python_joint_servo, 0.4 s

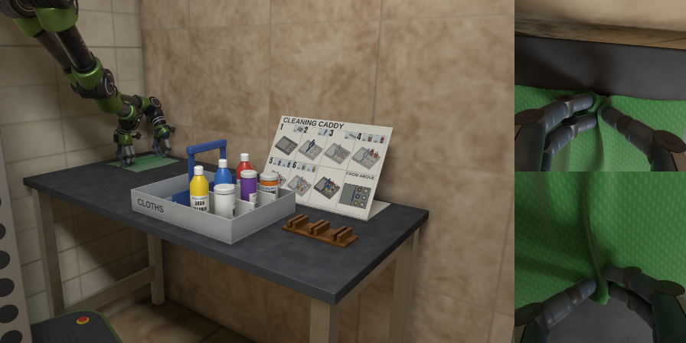R joints -50 37 34 40 -54 106, 431 281 15, 1 -2 -100, 27 -96 2, 10, tips 0 -13 142, 12 13 144, -12 15 144. L joints 18 33 42 39 -80 79, 629 334 15, -1 2 -100, 27 -96 -2, 6, tips 0 10 141, 12 -17 145, -12 -11 144. Torso joints 758. Base. Camera -187 -1555 489, 57 78 -26, 81 -59 0
right.servo_j([-0.872, 0.649, 0.601, 0.690, -0.948, 1.844])
right.gripper.move(0.010)
right.move_thumb(0.000, -0.013, 0.142)
right.move_index(0.012, 0.013, 0.144)
right.move_middle(-0.012, 0.015, 0.144)
left.servo_j([0.320, 0.574, 0.740, 0.688, -1.398, 1.371])
left.gripper.move(0.006)
left.move_thumb(0.000, 0.010, 0.141)
left.move_index(0.012, -0.017, 0.145)
left.move_middle(-0.012, -0.011, 0.144)
torso.move(0.758)
base.move(0.000, 0.000, 0.000)

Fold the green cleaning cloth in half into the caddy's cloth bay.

right.servo_j([-0.874, 0.663, 0.568, 0.697, -0.932, 1.831])
right.gripper.move(0.000)
right.move_thumb(0.000, -0.008, 0.141)
right.move_index(0.012, 0.008, 0.144)
right.move_middle(-0.012, 0.008, 0.144)
left.servo_j([0.322, 0.582, 0.716, 0.693, -1.392, 1.359])
left.gripper.move(0.000)
left.move_thumb(0.000, 0.007, 0.141)
left.move_index(0.012, -0.009, 0.144)
left.move_middle(-0.012, -0.007, 0.143)
